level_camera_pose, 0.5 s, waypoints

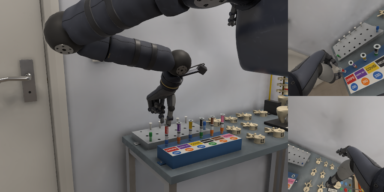R 375 -71 1022, 0 100 0, -31 0 95, 96, tips 15 -12 123, 21 106 124, 4 106 125, -13 107 122, -28 104 102. L 67 258 810, 3 100 -4, 46 -4 -89, 14, tips 15 -26 125, 15 -66 126, 6 -44 72, -10 -40 63, -21 -40 56. Camera 367, 0 21 98, 100 2 0
R594482506500600500469500595096t500500500i500500500m500500500r500500500l500500500 L517565453503600496546496411014t500500500i500500500m500500500r500500500l500500500

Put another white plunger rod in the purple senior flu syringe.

L517559453503600497546496411012t499498500m500500502r500500502l500501503
